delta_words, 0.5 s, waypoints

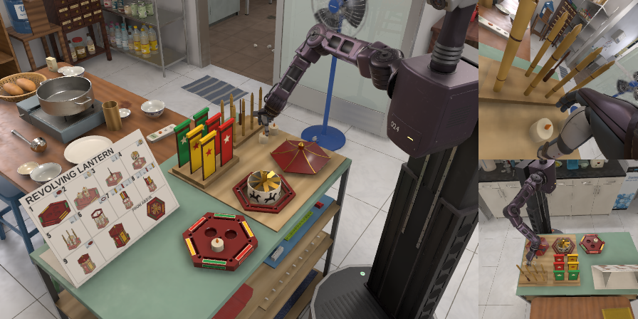R 96 972 1434, 0 100 0, -23 0 97, 67, tips 13 -1 105, 20 79 105, 5 79 105, -9 34 55, -18 33 50. Base. Camera 1049, 0 62 78, 100 0 0

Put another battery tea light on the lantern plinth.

R down 1 away 1 tipaway 0 open 1t500500500i500501500m500500500r500500500l500500500 B500500500
